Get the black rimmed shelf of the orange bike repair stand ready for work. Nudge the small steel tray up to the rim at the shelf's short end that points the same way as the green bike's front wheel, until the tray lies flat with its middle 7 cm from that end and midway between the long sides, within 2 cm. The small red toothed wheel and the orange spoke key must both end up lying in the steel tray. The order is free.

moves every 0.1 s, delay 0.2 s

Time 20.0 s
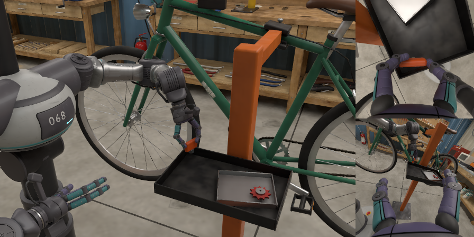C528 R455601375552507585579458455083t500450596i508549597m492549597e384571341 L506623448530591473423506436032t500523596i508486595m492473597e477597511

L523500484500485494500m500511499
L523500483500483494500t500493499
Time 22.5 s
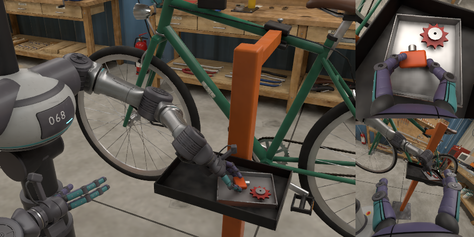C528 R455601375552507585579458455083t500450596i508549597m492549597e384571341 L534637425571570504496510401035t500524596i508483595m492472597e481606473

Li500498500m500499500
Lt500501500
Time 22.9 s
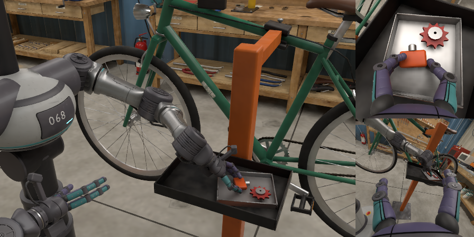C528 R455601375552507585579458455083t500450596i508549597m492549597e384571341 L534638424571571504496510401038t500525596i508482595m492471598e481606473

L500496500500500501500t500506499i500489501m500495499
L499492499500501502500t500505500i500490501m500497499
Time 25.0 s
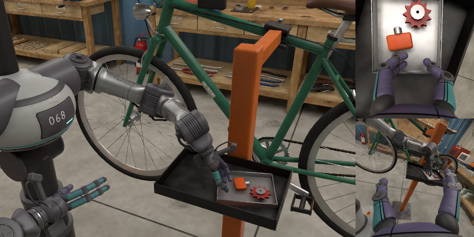C528 R455601375552507585579458455083t500450596i508549597m492549597e384571341 L526635420548587490480500402022t500518596i508485597m492484597e482604474

L489501504500502500500t500498500i500501500m500502500
L485500507500504501500t500496499i500503499m500503499e499507513
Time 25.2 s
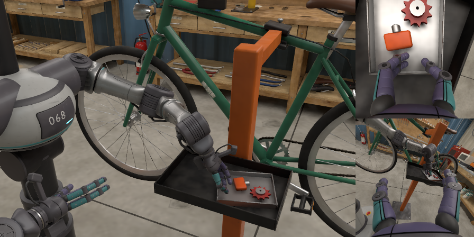C528 R455601375552507585579458455083t500450596i508549597m492549597e384571341 L526637420547588490480500402018t500516596i508486597m492486597e482604475

L481500510500505501500t500492497i500506498m500506498e498509517
L478500512501506502500t500500501i500499500m500500501
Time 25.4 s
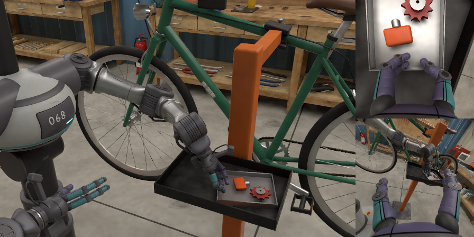C528 R455601375552507585579458455083t500450596i508549597m492549597e384571341 L523637421547588489478500403014t500513596i508488597m492488597e481606478

L476500514501507503500t500502501i500498501
L476500515501507504500m500497501
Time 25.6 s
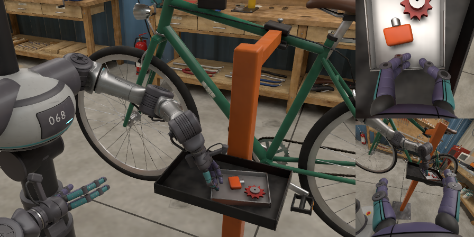C528 R455601375552507585579458455083t500450596i508549597m492549597e384571341 L519637423546588487474500404007t500509594i508491596m492490596e481607482

L477500515502507504500m500497500
L477500514502507505500m500498500
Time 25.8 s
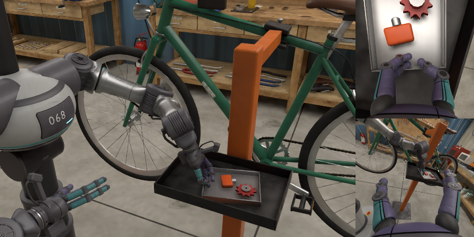C528 R455601375552507585579458455083t500450596i508549597m492549597e384571341 L513637426543589486468500405012t500512596i508489596m492489597e481608487

L478500514502506506500
L479500515503506507500
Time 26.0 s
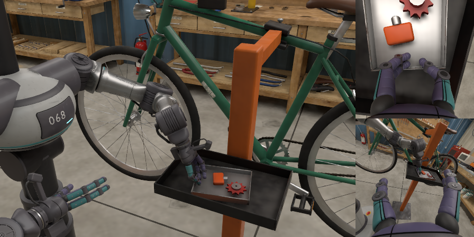C528 R455601375552507585579458455083t500450596i508549597m492549597e384571341 L508637429539591485463500407014t500513596i508488597m492488597e480608491

L479500515503506507500e497501513
L482500513503506506500e497502511
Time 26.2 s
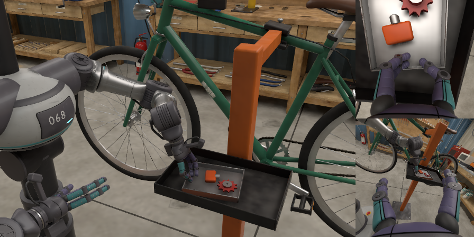C528 R455601375552507585579458455083t500450596i508549597m492549597e384571341 L503637432534593485459500409014t500513596i508488597m492487597e480607494

L486499511503505505500
L490500508503503505500
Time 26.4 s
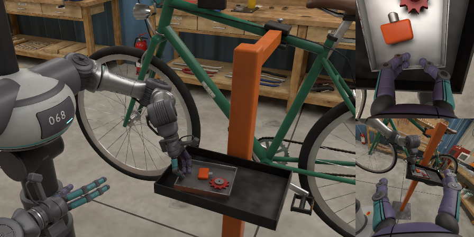C528 R455601375552507585579458455083t500450596i508549597m492549597e384571341 L499637436529595485455500411014t500513596i508488597m492487597e479608496

L493500506502502503500
Lm500501500
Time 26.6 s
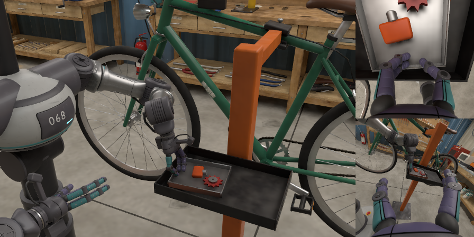C528 R455601375552507585579458455083t500450596i508549597m492549597e384571341 L496637438525596487452500412014t500513596i508488597m492487597e479608498

L498500501500500501500
hold
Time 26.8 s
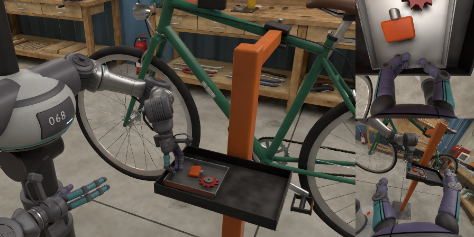C528 R455601375552507585579458455083t500450596i508549597m492549597e384571341 L495637439523596487451500413014t500513596i508488597m492487597e479607498

L499500501
L499498501t500502500i500498500m500500499
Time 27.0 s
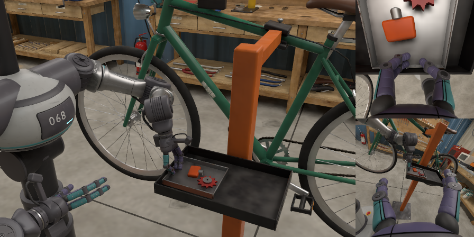C528 R455601375552507585579458455083t500450596i508549597m492549597e384571341 L495637439522597487451500413014t500513596i508488597m492487597e479607498

L501491500t500505500i500495500m500496499
L502481499t500508500i500492500m500491499e506484498
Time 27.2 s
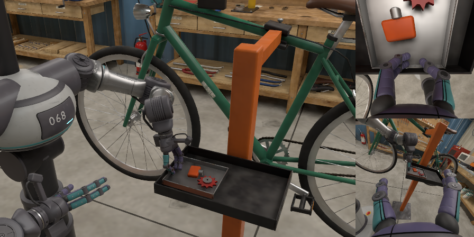C528 R455601375552507585579458455083t500450596i508549597m492549597e384571341 L495637439522597487451500413014t500513596i508488597m492487597e479607498

L502468499499500498500t500510500i500489500m500487500e508476501
L501458500497501496500t500512500i500488500m500488500e508469501
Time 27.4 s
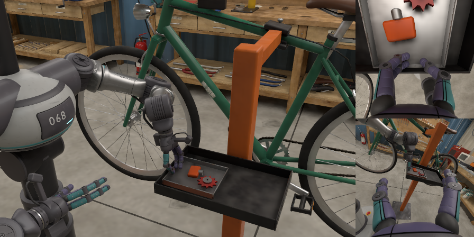C528 R455601375552507585579458455083t500450596i508549597m492549597e384571341 L495635439522597487451500413019t500516596i508485597m492486596e480604498

L496455502496503494500t500512500i500488500m500488500e505469506
L491457504496503493500t500512500i500488500m500489500e503470508
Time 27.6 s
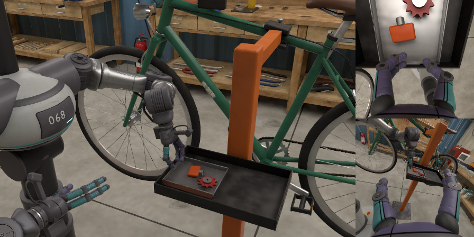C528 R455601375552507585579458455083t500450596i508549597m492549597e384571341 L496627439524596486450500413032t500521596i508479597m492478597e482598498

L491467505497502494500t500512500i500488500m500488500e501476508
L493477504498502496500t500512500i500488500m500488500e499481507
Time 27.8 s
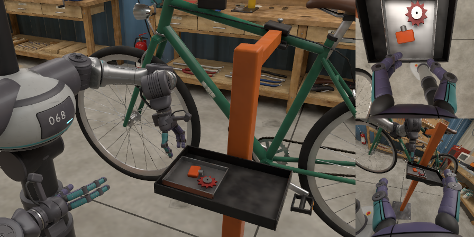C528 R455601375552507585579458455083t500450596i508549597m492549597e384571341 L494617439528594482448500414045t500529596i508472597m492472597e482591500

L496488502t500512500i500488500m500488500
Lt500511500i500488500m500488500
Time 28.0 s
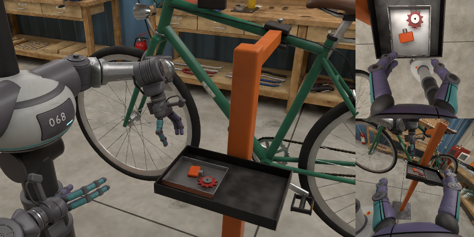C528 R455601375552507585579458455083t500450596i508549597m492549597e384571341 L492610440532593480447500415059t500536596i508465597m492465597e482587502

L500500500t500509500i500491500
hold
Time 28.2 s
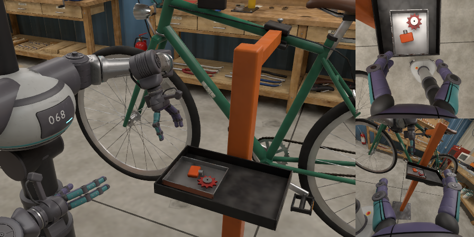C528 R455601375552507585579458455083t500450596i508549597m492549597e384571341 L492609440533592480446500416074t500543596i508458597m492457597e482586502

Li500499499
hold
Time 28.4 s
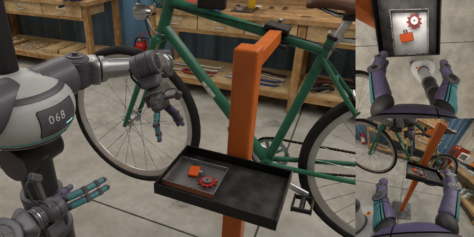C528 R455601375552507585579458455083t500450596i508549597m492549597e384571341 L492609440533592480446500416083t500549597i508451597m492451597e482586502

hold
Li500499500
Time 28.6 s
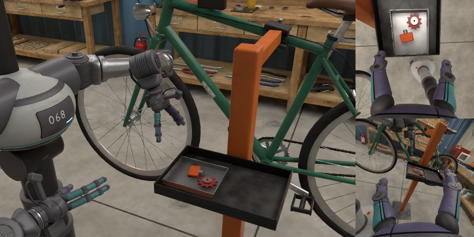C528 R455601375552507585579458455083t500450596i508549597m492549597e384571341 L492608440533592480446500416083t500550596i508451597m492451597e482586502

hold
hold
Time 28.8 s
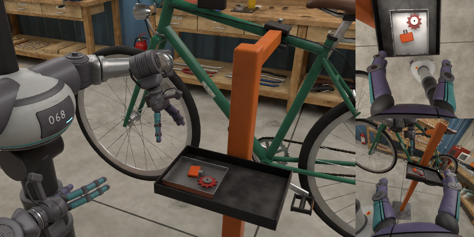C528 R455601375552507585579458455083t500450596i508549597m492549597e384571341 L492608440533592480446500416083t500550596i508452597m492451597e482586502

hold
hold
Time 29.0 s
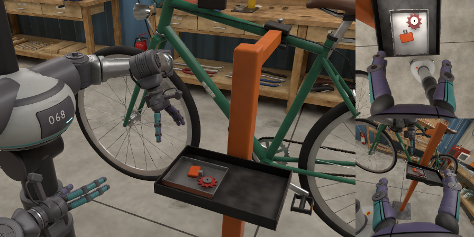C528 R455601375552507585579458455083t500450596i508549597m492549597e384571341 L492608440533592480446500416083t500550596i508450597m492451597e482586502

hold
hold
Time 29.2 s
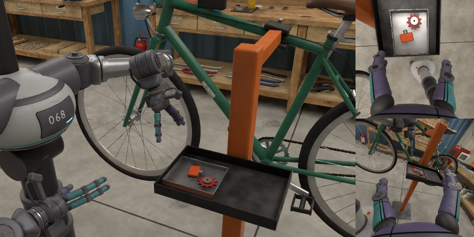C528 R455601375552507585579458455083t500450596i508549597m492549597e384571341 L492608440533592480446500416083t500550596i508451597m492451597e482586502

hold
hold
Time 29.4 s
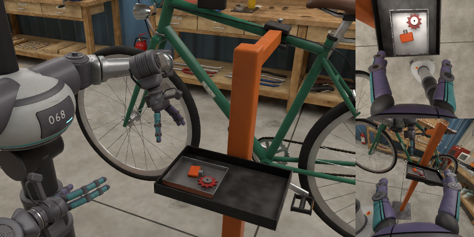C528 R455601375552507585579458455083t500450596i508549597m492549597e384571341 L492608440533592480446500416083t500550596i508451597m492451597e482586502

done
